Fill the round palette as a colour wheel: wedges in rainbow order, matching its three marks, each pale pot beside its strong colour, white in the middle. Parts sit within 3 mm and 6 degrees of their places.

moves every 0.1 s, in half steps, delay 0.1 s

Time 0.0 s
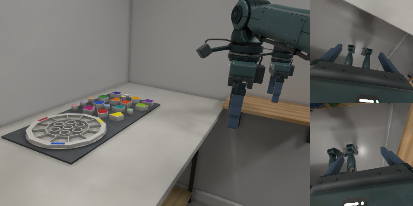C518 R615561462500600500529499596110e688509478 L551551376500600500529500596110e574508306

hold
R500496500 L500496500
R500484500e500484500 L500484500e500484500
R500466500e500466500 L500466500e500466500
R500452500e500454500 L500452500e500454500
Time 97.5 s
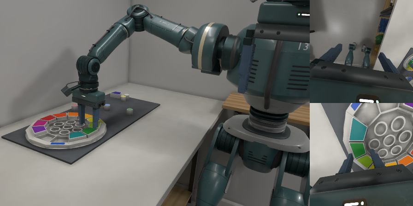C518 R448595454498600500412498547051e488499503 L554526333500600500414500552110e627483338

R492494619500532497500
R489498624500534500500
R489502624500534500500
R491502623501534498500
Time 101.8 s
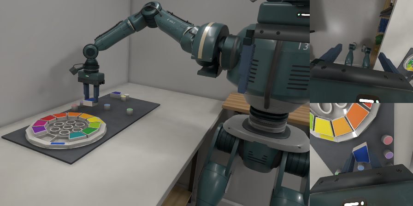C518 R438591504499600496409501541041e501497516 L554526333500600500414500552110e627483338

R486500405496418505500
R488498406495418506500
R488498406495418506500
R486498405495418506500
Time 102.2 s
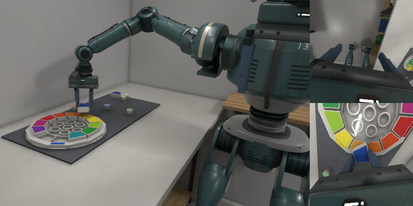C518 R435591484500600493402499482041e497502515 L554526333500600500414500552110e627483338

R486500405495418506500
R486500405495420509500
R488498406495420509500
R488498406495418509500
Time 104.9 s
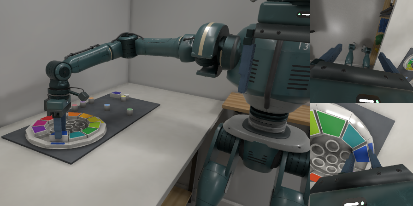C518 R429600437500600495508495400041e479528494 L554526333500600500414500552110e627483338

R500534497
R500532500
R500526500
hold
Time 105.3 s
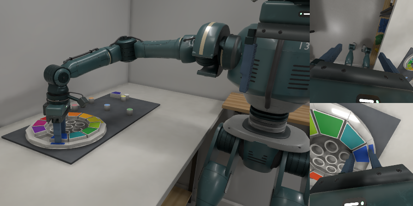C518 R429602436498600501507501400041e478531490 L554526333500600500414500552110e627483338

hold
hold
R500512500
R502504501500500500500
R502500501
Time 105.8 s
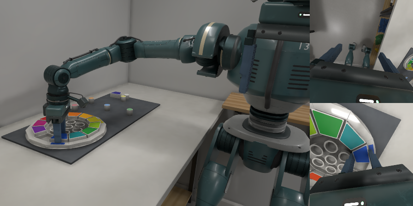C518 R429603436499600501507501400041e478531490 L554526333500600500414500552110e628483338

R502500501500500500510
hold
hold
hold
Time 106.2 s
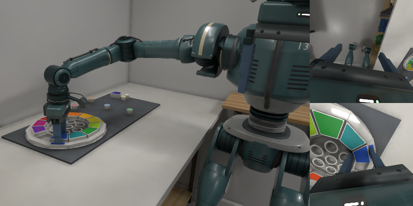C518 R429603436499600501507501400051e478531490 L554526333500600500414500552110e627483338

R500496500
R500482500
R499464504500502500500
R502456520500514500500
R509460540500530500500
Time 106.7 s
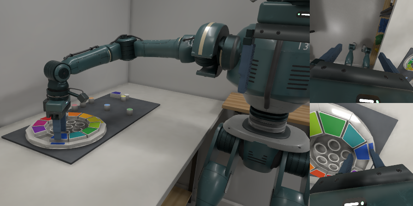C518 R429598437499600501506501400051e478529491 L554526333500600500414500552110e627483338

R514472570500550500500
R519484592501566498500
R522494604501576498500
R522500607501578498500
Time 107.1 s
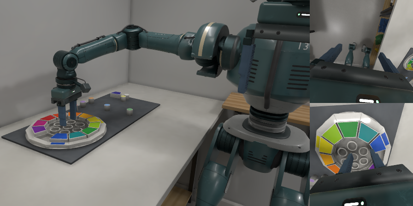C518 R432592452499600502467501405051e483520501 L554526333500600500414500552110e627483338

R523502610501578498500
R523500610501578498500
R524500608500580500500
R522502607500580500500e544462532
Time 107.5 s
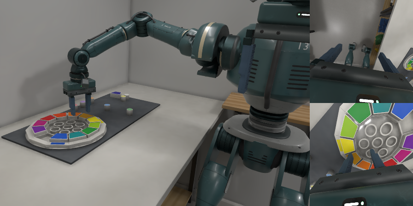C518 R437592475500600502422501438051e491507511 L554526333500600500414500552110e627483338

R522502607501578498500
R521500606501578498500
R521500609500578500500
R522500607500578500500
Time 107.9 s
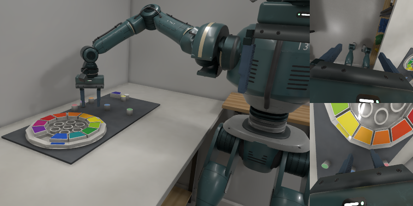C518 R441592498501600502400501491051e500499516 L554526333500600500414500552110e627483338

R522502607501578498500
R521502606501578498500
R519502607502578501500
R521500609502578501500
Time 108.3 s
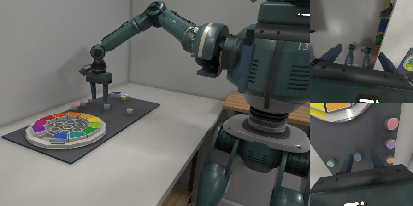C518 R446592520501600501411501546051e506496520 L554526333500600500414500552110e627483338

R522500607501578498500
R521500606501578498500
R519500607502578501500
R521500609502578501500
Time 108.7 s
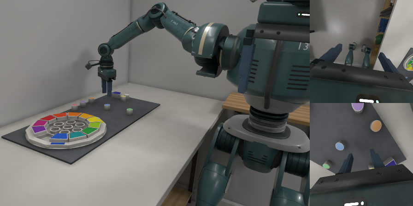C518 R450592543501600501450500587051e509497523 L554526333500600500414500552110e627483338

R518498609502578501500e508544522
R516500605502576501500e510560526
R515506596502570501500e509572525
R512512581502558501500e505574517
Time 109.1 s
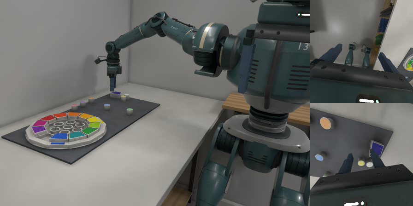C518 R455592565500600500505500600051e512506527 L554526333500600500414500552110e627483338

R508516555500540500500e498564506
R504518531500522500500e494542498
R500514513e497524498
R499508504e501510498
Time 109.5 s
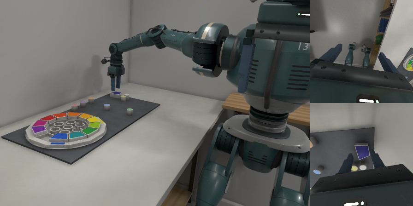C518 R457596575500600499530501595051e511519529 L554526333500600500414500552110e627483338

Re503504502
hold
hold
R503504500
R507508501503500500500
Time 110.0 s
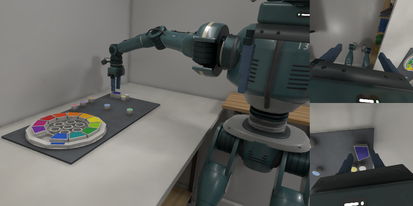C518 R457597575500600500530500595051e511520529 L554526333500600500414500552110e627483338

R507516501
R504522501
R502526501
R500522500500500500460
